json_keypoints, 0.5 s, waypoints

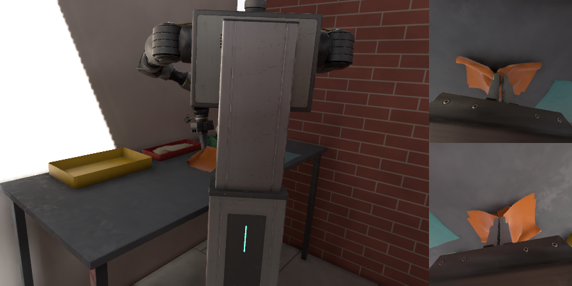R 390 74 77, 13 15 -98, -76 65 0, 2. L 465 163 76, -13 -15 -98, 76 -65 0, 7. Base. Camera -918 75 448, 97 3 -25, 4 -100 4
{"right": {"points": [374.6, 55.0, 194.5, 398.7, 66.4, 76.9, 381.9, 80.8, 77.0]}, "left": {"points": [480.6, 181.5, 193.6, 474.7, 154.3, 76.2, 454.5, 171.8, 76.2]}, "base": [0.0, 0.0, 0.000]}

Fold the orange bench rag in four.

{"right": {"points": [375.0, 54.4, 195.8, 398.3, 66.5, 78.3, 383.1, 79.5, 78.3]}, "left": {"points": [482.0, 180.9, 194.8, 475.7, 154.0, 77.3, 455.4, 171.5, 77.4]}, "base": [-0.2, 0.0, 0.000]}
